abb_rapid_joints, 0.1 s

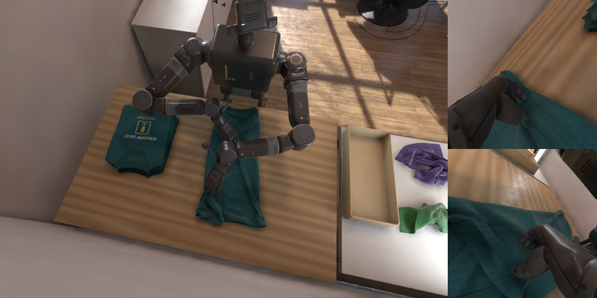R joints 80 35 -90 136 -134 68 -131, 329 -1 20, 0 0 -100, 57 82 0, 55, tips 15 12 125, 21 82 125, 4 82 126, -13 82 122, -28 84 109. L joints 86 16 -87 87 49 -66 56, 573 -37 23, 1 0 -100, -93 37 -1, 20, tips 15 -29 125, 21 -64 125, 4 -63 125, -13 -65 121, -28 -67 110. Torso joints 211. Base. Camera 835 87 1070, -39 -9 -92, -21 98 -1
T_ROB_R: MoveAbsJ [80.0,35.3,-89.5,135.6,-133.9,67.7,-130.6], vmax, fine, tool0;
T_ROB_R: g_MoveTo 54.6;
T_ROB_R: Set_thumb [15.0,12.1,125.1];
T_ROB_R: Set_index [20.9,81.7,125.5];
T_ROB_R: Set_middle [3.9,81.8,125.8];
T_ROB_R: Set_ring [-12.7,82.0,121.7];
T_ROB_R: Set_little [-27.7,84.2,109.5];
T_ROB_L: MoveAbsJ [86.1,16.3,-87.2,87.2,49.0,-65.6,55.7], vmax, fine, tool0;
T_ROB_L: g_MoveTo 19.7;
T_ROB_L: Set_thumb [15.0,-29.1,124.8];
T_ROB_L: Set_index [21.2,-64.1,125.5];
T_ROB_L: Set_middle [3.8,-63.4,125.4];
T_ROB_L: Set_ring [-12.7,-65.2,121.4];
T_ROB_L: Set_little [-27.9,-66.5,109.6];
Set_torso [211.4];
Set_base [0.0,0.0,0.0];

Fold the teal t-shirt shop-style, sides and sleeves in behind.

T_ROB_R: MoveAbsJ [79.9,35.3,-89.6,135.5,-133.9,67.6,-130.7], vmax, fine, tool0;
T_ROB_R: g_MoveTo 55.2;
T_ROB_R: Set_thumb [15.0,11.1,124.1];
T_ROB_R: Set_index [20.9,81.0,125.5];
T_ROB_R: Set_middle [3.9,81.8,124.8];
T_ROB_R: Set_ring [-12.6,81.4,121.7];
T_ROB_R: Set_little [-27.7,84.3,109.5];
T_ROB_L: MoveAbsJ [85.9,15.4,-86.7,82.8,49.3,-63.3,52.8], vmax, fine, tool0;
T_ROB_L: g_MoveTo 19.9;
T_ROB_L: Set_thumb [15.5,-29.2,124.7];
T_ROB_L: Set_index [21.2,-64.7,125.6];
T_ROB_L: Set_middle [3.8,-65.0,125.4];
T_ROB_L: Set_ring [-12.7,-65.7,121.3];
T_ROB_L: Set_little [-27.8,-66.4,109.5];
